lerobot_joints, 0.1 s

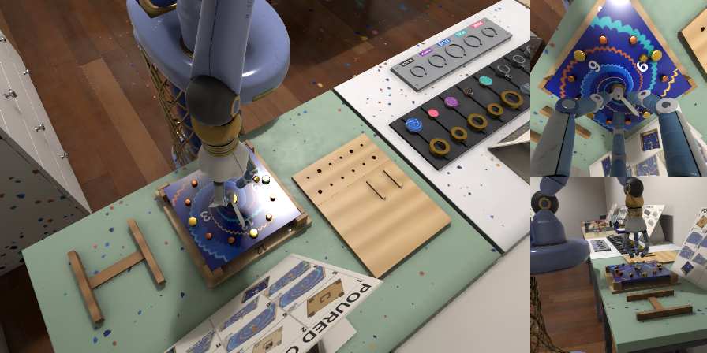R joints -6 32 -38 122 -147 -37 110, 407 -166 107, 0 1 -100, 97 26 0, 30, tips 0 -23 146, 20 11 147, -20 11 146. Torso joints 586. Base. Camera 721 -294 715, -41 29 -86, 55 83 1
{"j1.pos": -6.0, "j2.pos": 31.6, "j3.pos": -37.7, "j4.pos": 121.6, "j5.pos": -147.2, "j6.pos": -37.1, "j7.pos": 110.3, "grip.pos": 21, "thumb_x.pos": 0.0, "thumb_y.pos": -22.6, "thumb_z.pos": 146.4, "index_x.pos": 19.9, "index_y.pos": 11.2, "index_z.pos": 146.5, "middle_x.pos": -19.9, "middle_y.pos": 11.5, "middle_z.pos": 146.4, "t1.pos": 586.2, "forward.pos": 0.0, "left.pos": 0.0, "turn_left.pos": 0.0}

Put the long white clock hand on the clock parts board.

{"j1.pos": -10.9, "j2.pos": 30.2, "j3.pos": -43.7, "j4.pos": 121.0, "j5.pos": -147.4, "j6.pos": -40.9, "j7.pos": 110.3, "grip.pos": 20, "thumb_x.pos": 0.0, "thumb_y.pos": -21.9, "thumb_z.pos": 146.5, "index_x.pos": 19.8, "index_y.pos": 11.1, "index_z.pos": 146.6, "middle_x.pos": -20.4, "middle_y.pos": 11.8, "middle_z.pos": 146.7, "t1.pos": 586.1, "forward.pos": 0.0, "left.pos": 0.0, "turn_left.pos": 0.0}
